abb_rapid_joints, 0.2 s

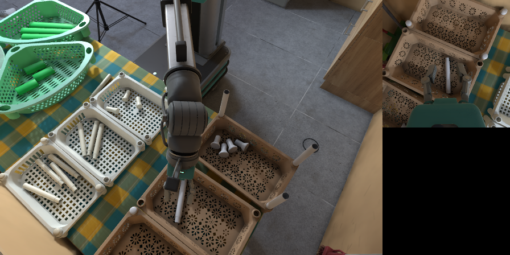R joints -41 174 204 -11 -52 -163, 803 625 136, 56 29 -78, 47 -88 0, 39. Torso joints 487. Camera 887 714 688, -40 -28 -87, -59 81 1
MoveAbsJ [-41.3,174.1,204.3,-10.6,-52.3,-163.1], vmax, fine, tool0;
g_MoveTo 39.3;
Set_torso [487.4];

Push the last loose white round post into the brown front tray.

MoveAbsJ [-41.4,172.8,203.0,-11.0,-51.3,-162.8], vmax, fine, tool0;
Set_torso [459.7];
